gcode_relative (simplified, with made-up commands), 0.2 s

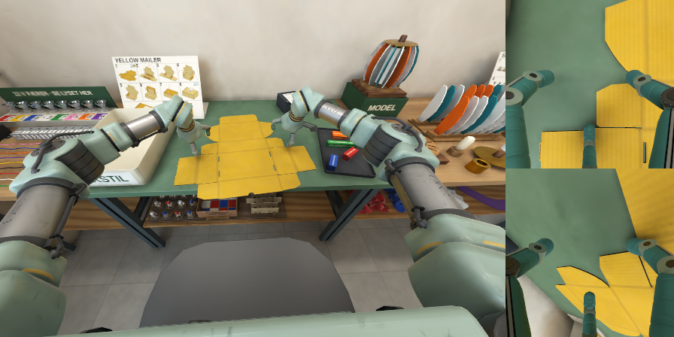R 743 -192 863, 48 5 -87, -52 82 -24, 100, tips 0 -58 147, 51 29 147, -50 29 147. L 705 208 863, 49 5 -87, 52 -82 25, 100, tips 0 58 147, 50 -28 147, -50 -30 147. Base. Camera 104 -4 1329, 67 -4 -74, -6 -100 0

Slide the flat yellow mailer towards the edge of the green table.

T1 G91 G1 X-23.1 Y-2.0 Z-1.1 A0.0 B0.0 C-1.1 S101.5
T1 M100 (index) -1.2 -1.6 -0.5
T2 G91 G1 X-16.6 Y-1.4 Z-0.6 A0.0 B0.2 C-1.1 S104.5
